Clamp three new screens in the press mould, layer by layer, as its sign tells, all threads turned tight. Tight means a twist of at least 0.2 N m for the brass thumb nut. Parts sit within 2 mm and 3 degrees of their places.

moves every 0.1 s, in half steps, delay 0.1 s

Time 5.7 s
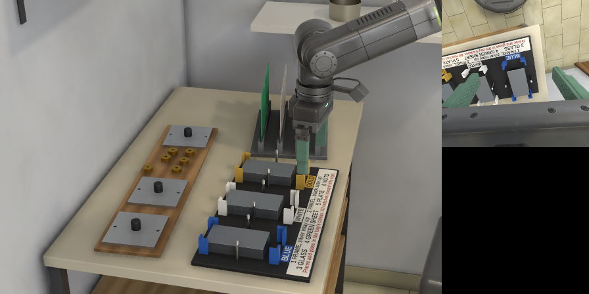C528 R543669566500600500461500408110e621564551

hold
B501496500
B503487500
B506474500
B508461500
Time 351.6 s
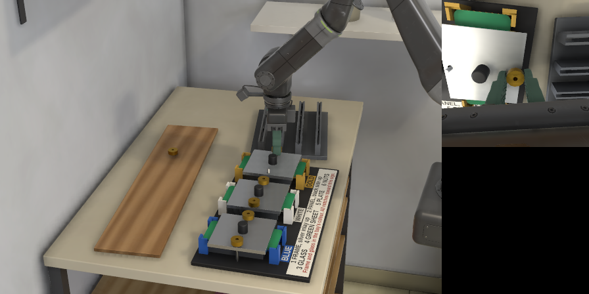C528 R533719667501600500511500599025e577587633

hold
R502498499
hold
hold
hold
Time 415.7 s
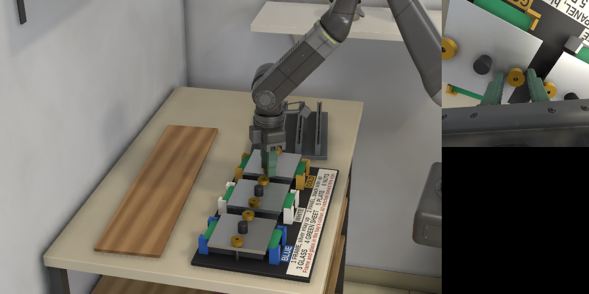C528 R526721643500600500536500407034e575586619

R503496500500400500503
R503484500500430500500
R503468503500462500500
R506460513500474500500
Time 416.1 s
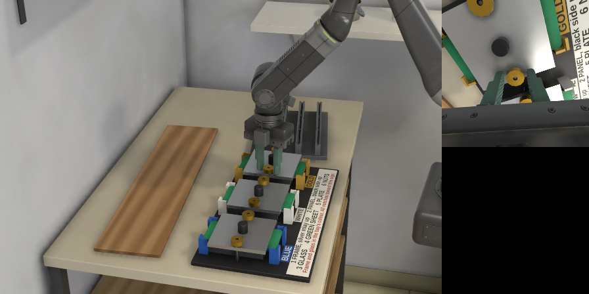C528 R526719643500600500587500451034e575586619

R509460529501470502500
R516474550500468500500
R519490565500466500500
R521498571500466500500
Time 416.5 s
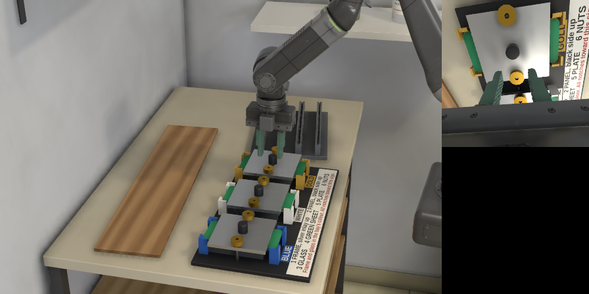C528 R528712649500600500596500472037e581582622

R521500571500466500500
R519506560500466500500
R513514544501468502500
R508526522501472502500
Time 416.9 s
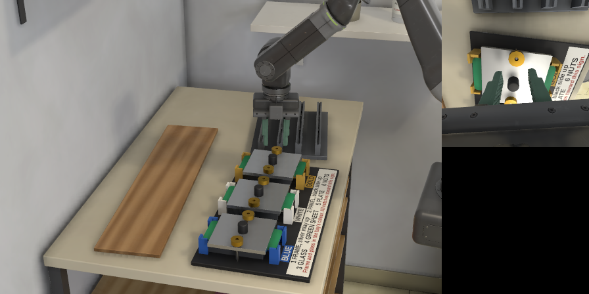C528 R532712664500600499600500497037e581583630

R504536507502478499500
R503532500502488499500
R502522499500496500462
R502510499
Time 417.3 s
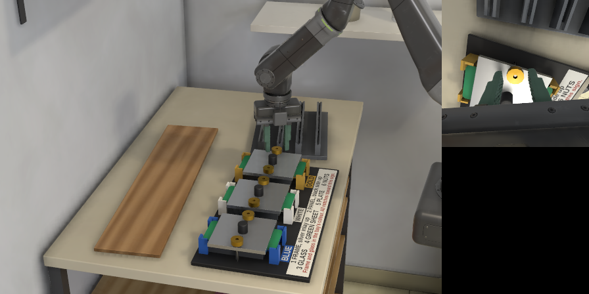C528 R533719667500600500599500514037e577587633

hold
hold
hold
hold
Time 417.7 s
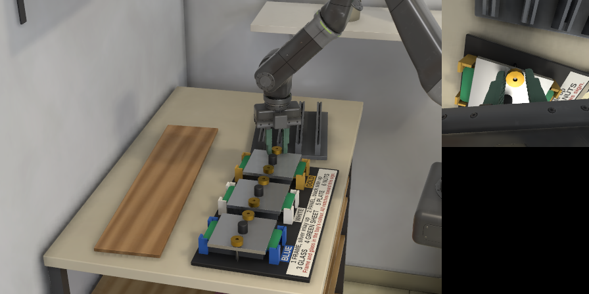C528 R533720667500600500599500514025e577588633

hold
hold
R502498499501546502500
R502498499501590502500
R502498499500604500500
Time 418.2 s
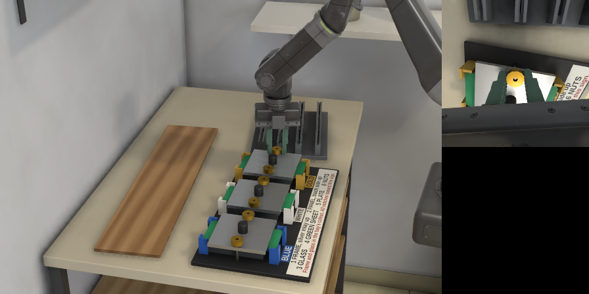C528 R533720667500600500600500491025e577587633

R502498499500606500500
R502498499500606500500
R502498499500606500500
R502498499500606500500
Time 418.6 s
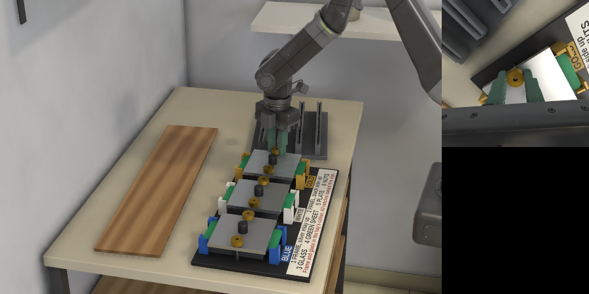C528 R533721667500600500564500423025e577587633

R502498499500606500500
R502498499500606500500
R502498499500606500500
R502498499500606500500
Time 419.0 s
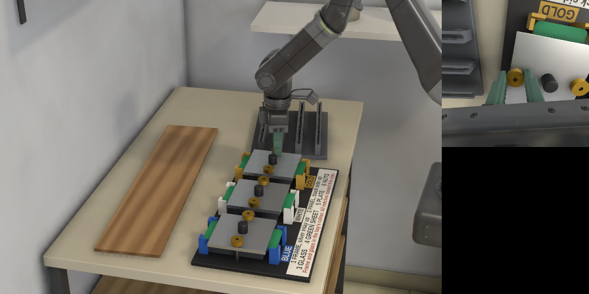C528 R533721667500600500489500401025e577587633

R502498499500606500500
R502498499500606500500
R502498499500606500500
R502498499500606500500
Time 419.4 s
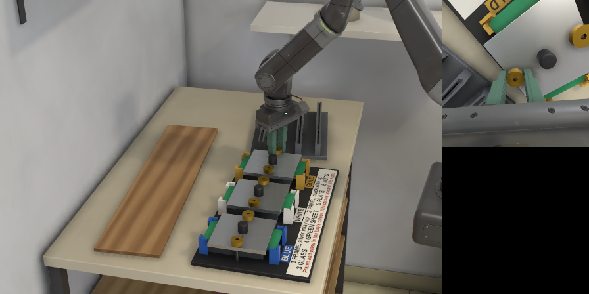C528 R533721667500600500422500438025e577587633

R503498500500606500500
R503498500500608500500
R503498500500608500500
R503498500500606500500
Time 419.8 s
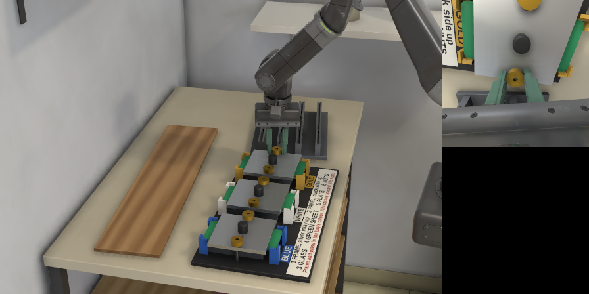C528 R533721667500600500401500513025e577587633

R503498500500600500500
R503498500500564500500
hold
hold
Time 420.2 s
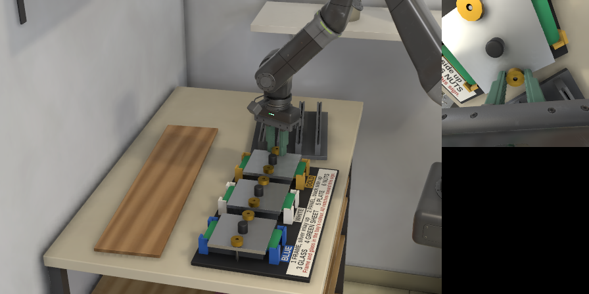C528 R533721667500600500423500564026e577587633

hold
R502498499500502500514
hold
hold
hold
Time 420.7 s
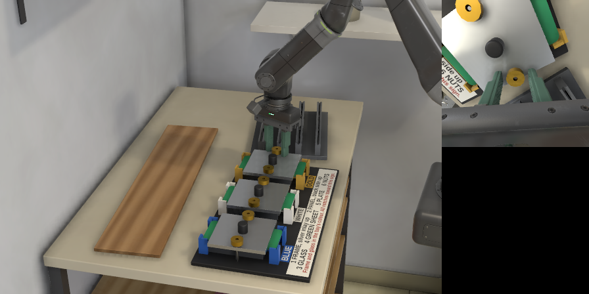C528 R533721667500600500423500564040e577587633

R502492499
R502478499
R504458499
R509434498
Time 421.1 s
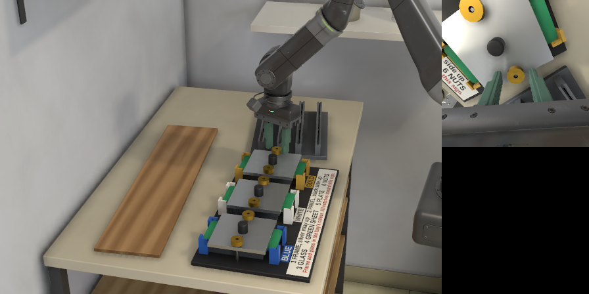C528 R533717667500600500424500565040e578586633

R522420495500500500540
R536416490
R547420487
R552424484
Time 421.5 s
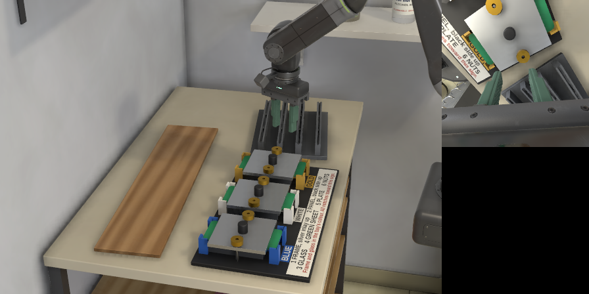C528 R538700665500600500424500565043e590578628

R547436487
R533456490
R519476494
hold
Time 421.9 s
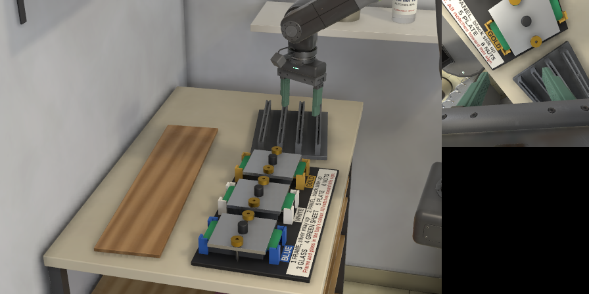C528 R547688663500600500424500565080e605570623

hold
hold
hold
hold
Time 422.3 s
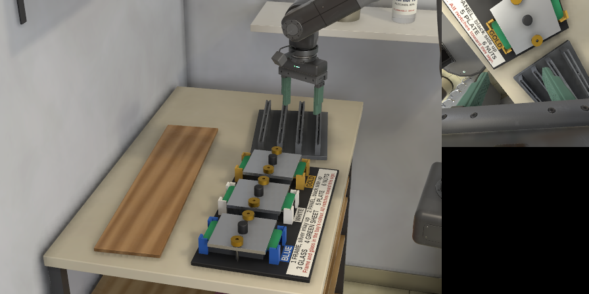C528 R547688663500600500424500565080e606570623

hold
hold
hold
hold
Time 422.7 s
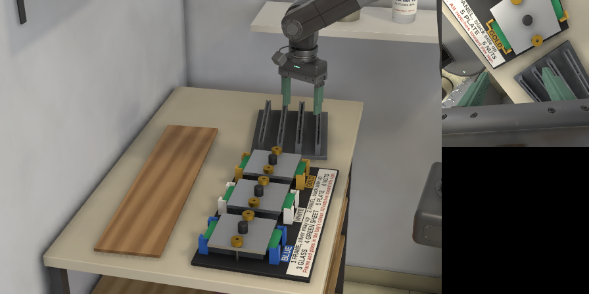C528 R547688663500600500424500565080e606570623

hold
hold
hold
hold
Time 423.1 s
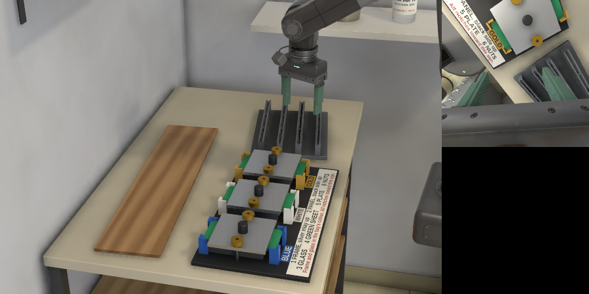C528 R547688663500600500424500565080e606570623

done
